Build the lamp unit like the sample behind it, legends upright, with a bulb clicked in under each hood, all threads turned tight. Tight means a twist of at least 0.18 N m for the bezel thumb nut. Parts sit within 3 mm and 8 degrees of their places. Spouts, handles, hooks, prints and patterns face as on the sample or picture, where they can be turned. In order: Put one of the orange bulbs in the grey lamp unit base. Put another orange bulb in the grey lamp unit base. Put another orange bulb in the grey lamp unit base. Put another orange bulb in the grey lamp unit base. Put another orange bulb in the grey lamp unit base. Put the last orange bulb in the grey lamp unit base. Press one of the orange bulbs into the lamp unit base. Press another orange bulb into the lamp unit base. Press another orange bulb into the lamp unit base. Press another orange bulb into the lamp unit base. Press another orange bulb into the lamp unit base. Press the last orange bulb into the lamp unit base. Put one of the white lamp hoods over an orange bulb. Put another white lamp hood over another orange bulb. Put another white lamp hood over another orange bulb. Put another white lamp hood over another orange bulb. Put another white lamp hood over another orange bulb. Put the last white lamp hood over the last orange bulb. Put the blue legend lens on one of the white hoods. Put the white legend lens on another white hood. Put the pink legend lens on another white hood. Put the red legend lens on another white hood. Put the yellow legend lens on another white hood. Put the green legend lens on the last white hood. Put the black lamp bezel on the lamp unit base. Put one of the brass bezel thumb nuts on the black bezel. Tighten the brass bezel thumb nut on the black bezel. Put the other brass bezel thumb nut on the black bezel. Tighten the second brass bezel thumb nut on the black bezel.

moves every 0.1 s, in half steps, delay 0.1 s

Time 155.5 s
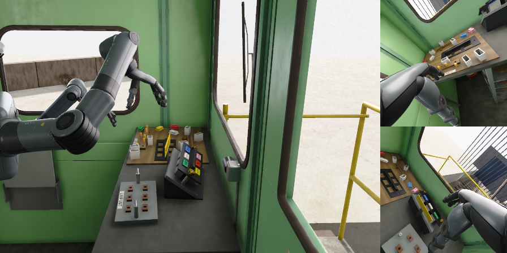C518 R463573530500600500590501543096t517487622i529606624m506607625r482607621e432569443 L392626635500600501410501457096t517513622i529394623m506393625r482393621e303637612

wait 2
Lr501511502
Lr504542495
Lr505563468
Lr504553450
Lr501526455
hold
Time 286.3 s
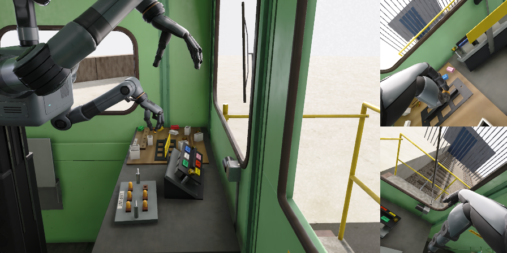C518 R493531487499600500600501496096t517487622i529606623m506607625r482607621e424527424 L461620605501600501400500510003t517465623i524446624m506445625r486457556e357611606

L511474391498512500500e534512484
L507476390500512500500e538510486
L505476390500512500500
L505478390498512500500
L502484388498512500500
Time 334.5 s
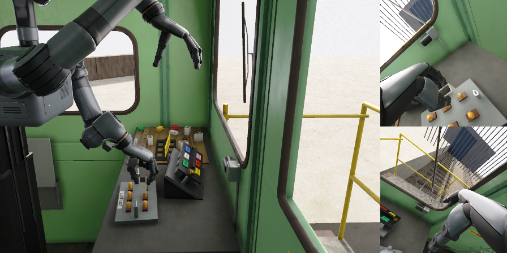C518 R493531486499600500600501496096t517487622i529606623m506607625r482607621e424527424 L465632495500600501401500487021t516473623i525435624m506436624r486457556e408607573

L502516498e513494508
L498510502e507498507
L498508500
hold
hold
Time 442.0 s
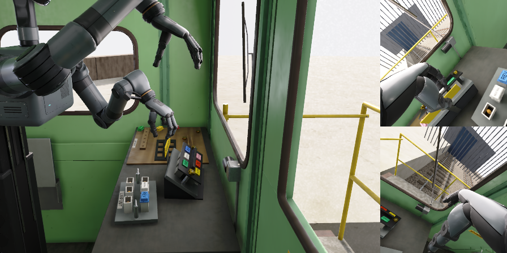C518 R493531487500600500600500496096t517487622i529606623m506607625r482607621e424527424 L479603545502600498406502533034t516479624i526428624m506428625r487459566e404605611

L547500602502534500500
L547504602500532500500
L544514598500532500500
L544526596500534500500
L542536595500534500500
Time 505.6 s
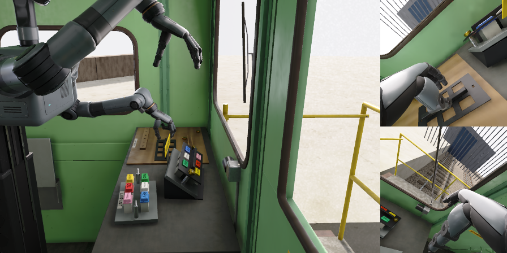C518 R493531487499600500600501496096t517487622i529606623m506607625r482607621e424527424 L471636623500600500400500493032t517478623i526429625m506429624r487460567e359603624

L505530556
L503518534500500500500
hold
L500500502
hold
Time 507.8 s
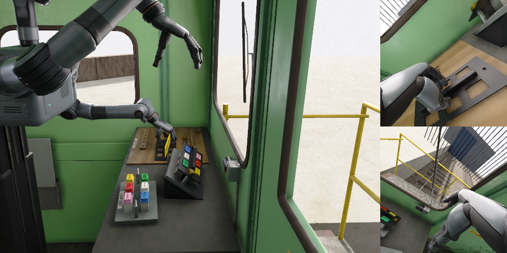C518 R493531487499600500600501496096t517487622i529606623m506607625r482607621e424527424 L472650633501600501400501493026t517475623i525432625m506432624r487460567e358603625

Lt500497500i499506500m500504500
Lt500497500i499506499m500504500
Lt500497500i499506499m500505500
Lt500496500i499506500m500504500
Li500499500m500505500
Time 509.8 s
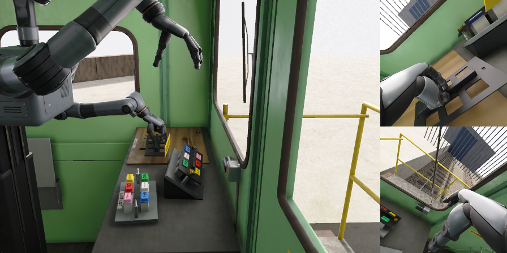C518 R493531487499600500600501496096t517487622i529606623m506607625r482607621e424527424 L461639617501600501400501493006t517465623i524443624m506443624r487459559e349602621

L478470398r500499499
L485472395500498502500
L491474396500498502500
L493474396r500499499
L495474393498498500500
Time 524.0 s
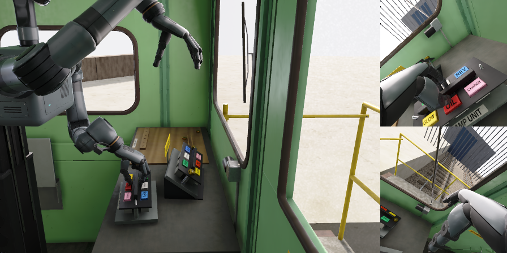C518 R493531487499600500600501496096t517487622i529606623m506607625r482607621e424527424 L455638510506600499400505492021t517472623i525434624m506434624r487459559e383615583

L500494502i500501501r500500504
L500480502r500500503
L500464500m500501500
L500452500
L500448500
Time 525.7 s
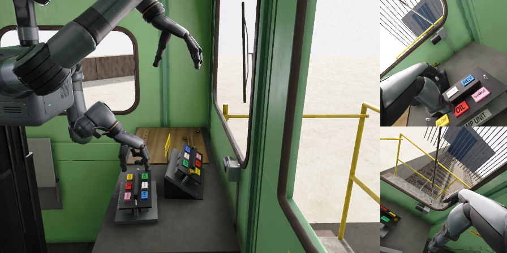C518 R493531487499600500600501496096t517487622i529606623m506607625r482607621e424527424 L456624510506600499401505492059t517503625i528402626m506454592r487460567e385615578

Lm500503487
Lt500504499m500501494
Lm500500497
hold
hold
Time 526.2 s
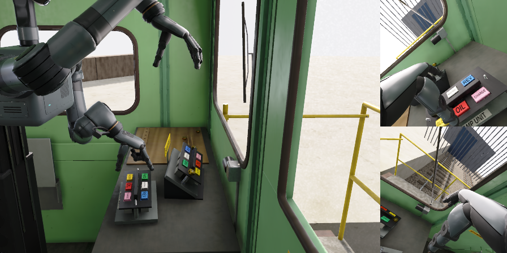C518 R493531487499600500600501496096t517487622i529606623m506607625r482607621e424527424 L456624510506600499401505492071t516513622i529395624m506456576r487460567e385615578

L502484510t500490502i499503501
L506464523t500488502i499509501
L509446545500494500500t500488501i499511501
L514438563500486500500t500488500i499511500e515498504
L519436578500478500500t500489500i499511500
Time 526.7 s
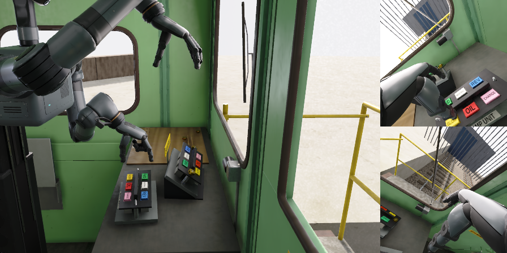C518 R493531487499600500600501496096t517487622i529606623m506607625r482607621e424527424 L457616517506600499401505489053t517501624i528405625m506456575r487460567e386614579

L521440590502472502500t500487500i499511500
L522456600502468502500t500486500i499511500
L525472605500464502500t500488500i499511500
L526486609500464502500t500501500i500504500
L524492612502466500500t501495499i500507499m500500499r500500499e504500526
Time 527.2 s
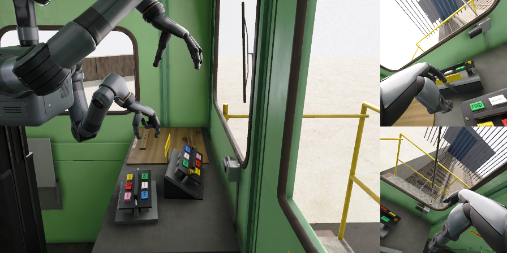C518 R493531487499600500600501496096t517487622i529606623m506607625r482607621e424527424 L464603545504600500409504459027t517483624i526422625m506456575r487460567e388614581

L524496612502466500500t500503500i500503500m500500499r500500501e505500530
L526502611500464502500t500498500i500505500m500501500r500500501e502500526
L526512609500464502500t500498500i500503500m500500501r500500501
L525524607502466500500t501484498i499515497m500500498r500500498
L525534605502466500500t500499500i500501500m500499500r500500499
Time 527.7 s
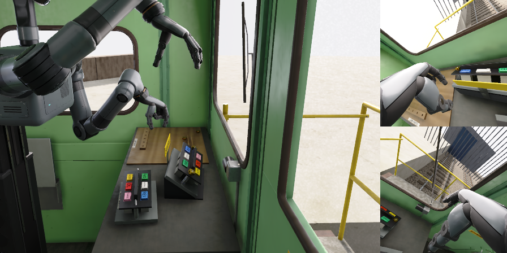C518 R493531487499600500600501496096t517487622i529606623m506607625r482607621e424527424 L470605572503600501425503434023t517482623i526428625m506456575r487460567e389614586

L525540603500464502500t499501500
L523542604500464500500m500500501r500500501
L522544602500466500500t500502500i500497500e500500522
L522546602500466500500e506498525
L524546599502466500500i500499500
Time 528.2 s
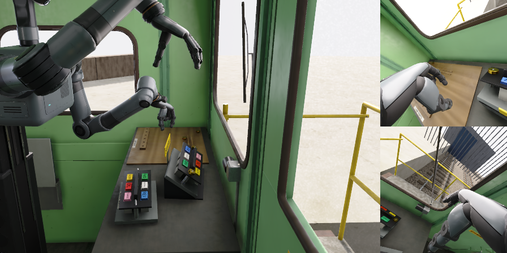C518 R493531487499600500600501496096t517487622i529606623m506607625r482607621e424527424 L477617603501600501452502412021t517480623i526428625m506456575r487460567e388614592

L524546601502466500500
L524546599500466500500
L524546601500466500500
L524546601500464500500
L524546601500464500500e537484528
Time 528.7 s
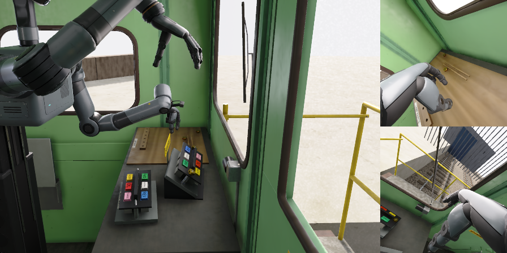C518 R493531487500600500600500496096t517487622i529606623m506607625r482607621e424527424 L483628627500600501479501402021t517480623i526427625m506456575r487460567e392613596

L524546599500466500500
L522544602500466500500
L524544599500468500500
L523542594502474500500
L520538584502480500500
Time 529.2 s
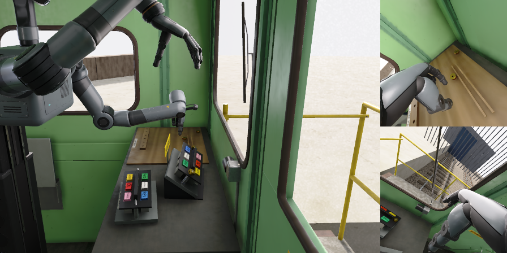C518 R493531487500600500600500496096t517487622i529606623m506607625r482607621e424527424 L490641657499600500512500401021t517480623i526427625m506456575r487460567e407606604

L515530566502488498500
L512520547
L506510523502498500500
hold
hold
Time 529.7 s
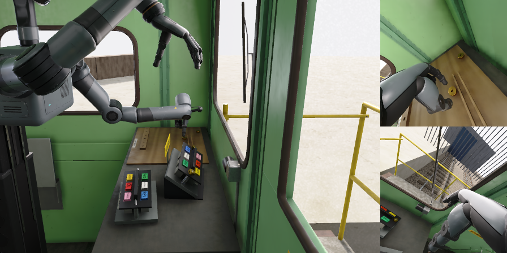C518 R493531487499600500600501496096t517487622i529606623m506607625r482607621e424527424 L492645668500600500518500402021t517480623i526427625m506456575r487460567e413601608

hold
hold
L503506506
L506512511
L506518511500500498500
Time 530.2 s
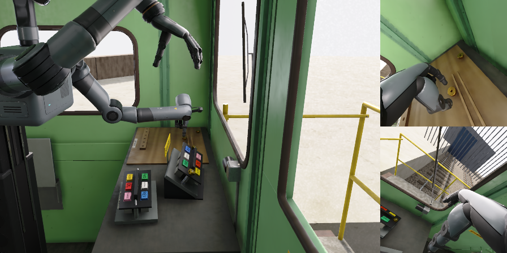C518 R493531487499600500600501496096t517487622i529606623m506607625r482607621e424527424 L493647669500600501518501402021t517480623i526427625m506456575r487460567e414601609

L503522508
L501522504
L500520502
L500518500
L500512500
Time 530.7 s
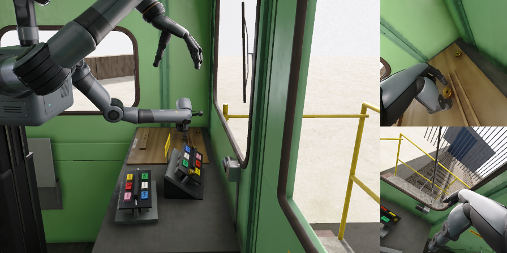C518 R493531487499600500600501496096t517487622i529606623m506607625r482607621e424527424 L493652670500600500518500402021t517480623i526427625m506456575r487460567e414600609

L500506500
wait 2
Lt500498500i500502500
Lt500496500i500505500
hold
Lt500496500i500505500
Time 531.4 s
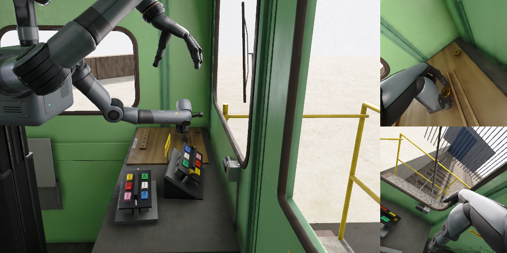C518 R493531487499600500600501496096t517487622i529606623m506607625r482607621e424527424 L493653670501600500518500402018t517478623i526430625m506456575r487460567e414600609

Lt500497500i500505500
Lt500497500i500505500
Lt500497500i500505500
Lt500499500i500502499
Lt501493499i500507498m500500498r500500498
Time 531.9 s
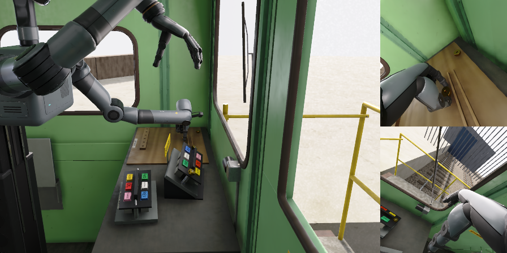C518 R493531487499600500600501496096t517487622i529606623m506607625r482607621e424527424 L493653670501600500518500402012t517475623i525436625m506456575r487460567e414600609

Lt501487497i499512496m500500497r500500497
L500498498t502485496i499514495
L496484490t502484496i499515495m500500497r500500497
L493468479500502500500m500500497r500500497
L485458456500512500500m500500497
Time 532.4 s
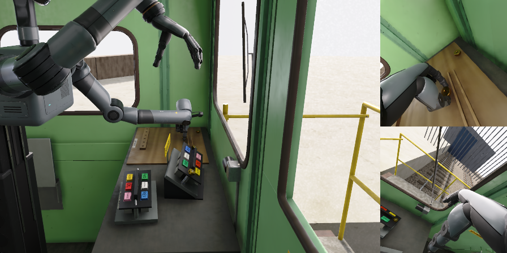C518 R493531487499600500600501496096t517487622i529606623m506607625r482607621e424527424 L493652669501600500518500402010t516473623i525437624m506456572r487460564e414601609

L479456434500522500500m500500497r500500497e446536482
L476460427500538500500e433536486
L478468429500550500500m500500497r500500497
L479472432500556500500
L480474436498558500500m500500497r500499498
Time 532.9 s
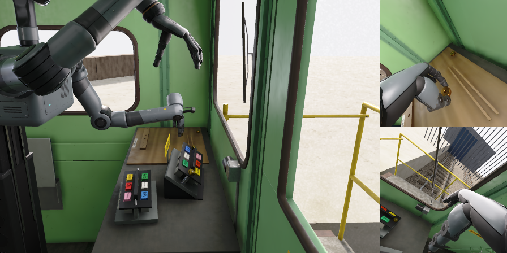C518 R493531487499600500600501496096t517487622i529606623m506607625r482607621e424527424 L488641651501600501487501401010t516473623i525437625m506456567r487460559e395610604

L480474440498558500500
L480476440498556500500
L482474438500556500500m500499499r500499499e443504513
L482474438500558500500
L480474440498558500500
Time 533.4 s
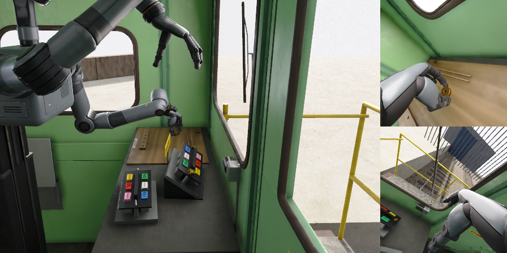C518 R493531487499600500600501496096t517487622i529606623m506607625r482607621e424527424 L482634635501600501438501421010t516473623i525437625m506455564r487458557e379613607

L480474440498556500500
L482474440498556500500
L482474440500558500500
L482474438500558500500
L480474440498556500500
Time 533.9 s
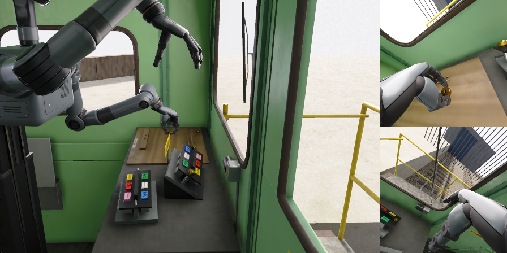C518 R493531487499600500600501496096t517487622i529606623m506607625r482607621e424527424 L477627618501600501407501464010t516473623i525437625m506455564r487458557e369611612

L482474440498556500500
L482474440498556500500
L482474440498558502500
L482474440498556502500t505485496r500499499
L482476440498556500500
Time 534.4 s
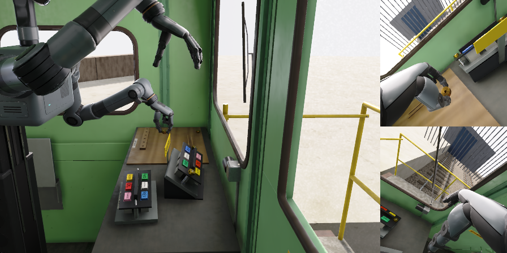C518 R493531487499600500600501496096t517487622i529606623m506607625r482607621e424527424 L472621604500600500401500511010t516473623i525437625m506455564r487458557e367608618

L482476440498556500500
L482478438500558500500
L482480438500558500500
L480486438498556500500
L482490438498556502500t502485496
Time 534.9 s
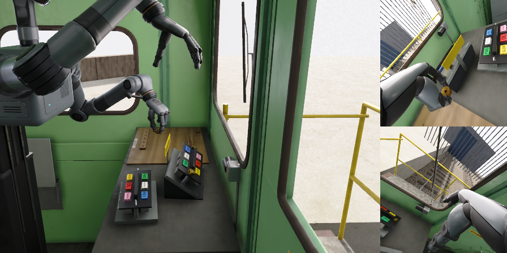C518 R493531487499600500600501496096t517487622i529606623m506607625r482607621e424527424 L467615587501600500420500560010t518473623i525437625m506455564r486457556e372605625

L482500436498556502500
L482508436500556500500
L482514436498556500500
L482514436498556500500
L480516436500558500500
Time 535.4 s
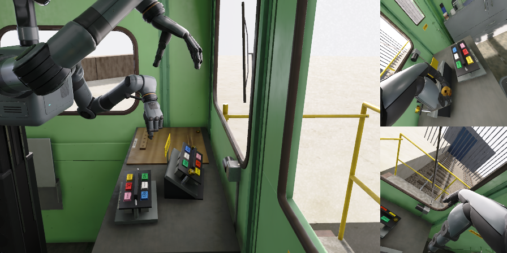C518 R493531487499600500600501496096t517487622i529606623m506607625r482607621e424527424 L462616570500600500460500592010t517473623i525437625m506455564r486457556e381602627

L480516436500556500500
L482518436498556500500e553502479
L481520434498556500500e554504473
L478524429500550500500e550504470
L476528427500540500500
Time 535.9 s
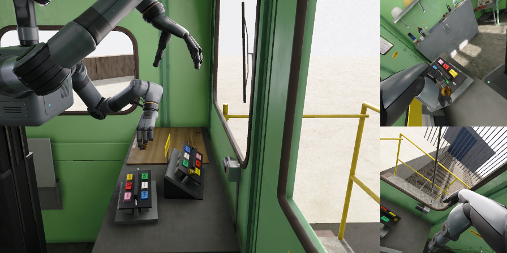C518 R493531487499600500600501496096t517487622i529606623m506607625r482607621e424527424 L456621550500600500517500598010t517473623i525437625m506455564r486457556e398602622

L480530440500524500500
L488530461
L493524483t501485496
L497516496
L500510502498500500500
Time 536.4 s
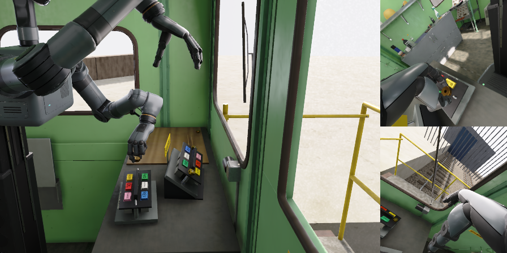C518 R493531487499600500600501496096t517487622i529606623m506607625r482607621e424527424 L452628539500600501532499595010t517473623i525437625m506455564r486457556e401603618

L500508502
hold
hold
hold
hold
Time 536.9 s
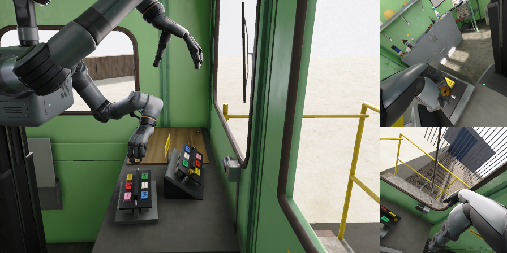C518 R493531487499600500600501496096t517487622i529606623m506607625r482607621e424527424 L452630539500600500532500595010t516472623i525437625m506455564r486457556e400604618

L500502500
L500506500500500498500
L500508502
L500510502499500496500
L500510502t504485496
L500510502
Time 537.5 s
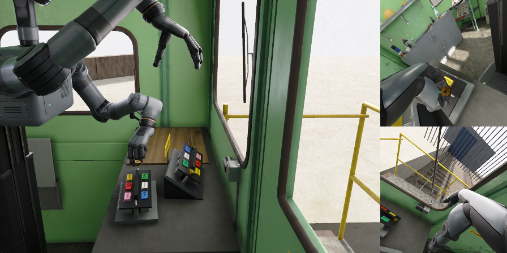C518 R493531487499600500600501496096t517487622i529606623m506607625r482607621e424527424 L453632539502600499532500595010t516472623i525437625m506455564r486457556e399604619

L500510500
L500510500
L500508500
L500508500
L500510500
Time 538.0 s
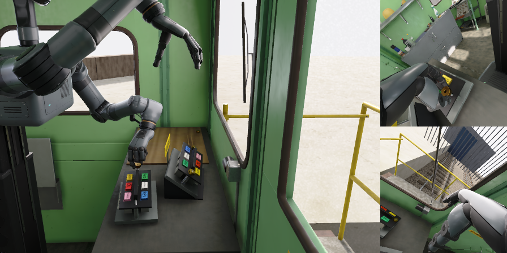C518 R493531487499600500600501496096t517487622i529606623m506607625r482607621e424527424 L453635540502600499532500595010t517473623i525437625m506455564r486457556e398604619

L500510500
L500510500
L500510500
L498510500
L498508500
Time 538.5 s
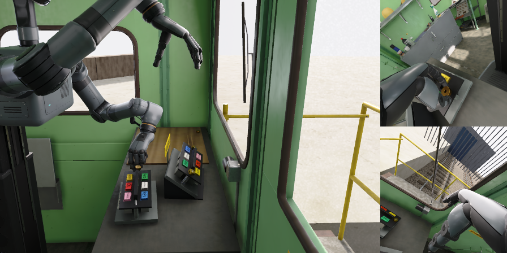C518 R493531487499600500600501496096t517487622i529606623m506607625r482607621e424527424 L453638540502600499532500595010t517473623i525437625m506455564r486457556e397604619

L500506500
hold
hold
L500502498500522500500
L500502498500548502500
L498502498500576502500e571480478
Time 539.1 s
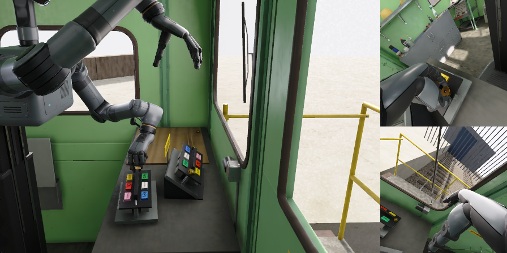C518 R493531487500600500600500496096t517487622i529606623m506607625r482607621e424527424 L453639539502600499542500591010t517473623i525437625m506455564r486457556e402603618

L498500498500598502500t503486497i499513496e594462477
L496500499500608500500t503485496i499514495e617428487
L496500501500608502500e626400490
L498500502500608502500e619390475
L498500502500608502500e604390457
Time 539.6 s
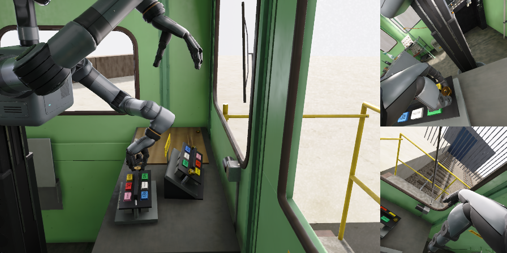C518 R493531487499600500600501496096t517487622i529606623m506607625r482607621e424527424 L452639539500600499595500531010t518473623i525438624m506455564r486457556e425589614

L498500502500608502500e588392445
L499500504500600502500e571398440
L499500504500564502500e540434459
hold
hold
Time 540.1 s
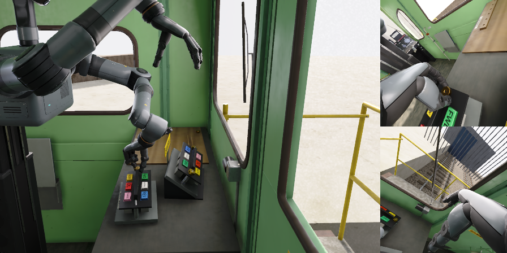C518 R493531486499600500600501496096t517487622i529606623m506607625r482607621e424527424 L452639539499600500585501448010t517473623i525437625m506455564r486457556e446563602

Lt502487497i499512497
Lt501490497i499509497
L498500502500496498500t501496499i500503499
L500500502500484498500t501500500i500499500
L500502500500444498500t501501500i500498500
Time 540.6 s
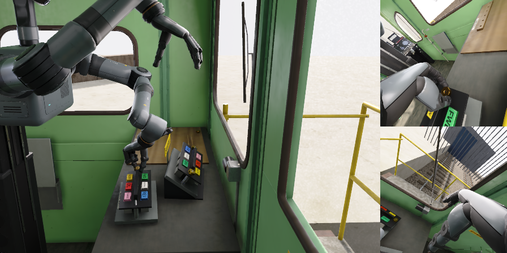C518 R493531487499600500600501496096t517487622i529606623m506607625r482607621e424527424 L452639539499600500585501448011t516474623i525437625m506455564r486457556e446563602

L500502498500404500500t501501500i500498500
L502502500500384500500t501502500i500498500e469508574
L504500499500380500500t500502500i500498500
L502498500500378500500i500497500m500500501r500500501
L502500500500378498500m500500502r500501502
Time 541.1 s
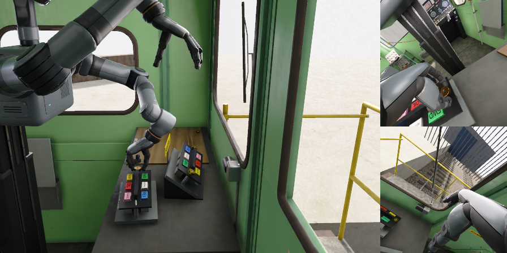C518 R493531487499600500600501496096t517487622i529606623m506607625r482607621e424527424 L452639539500600500597500526015t517476623i525434625m506455564r486457556e440565617

L502500502500380498500m500501504r500502504e437486589
L500500502500388498500i500499500m500501505r500501505
L500498500498428500500i500499500m500500506r500501505
L499498496496472501500m500500505r500501505
Lm500500505r500501504
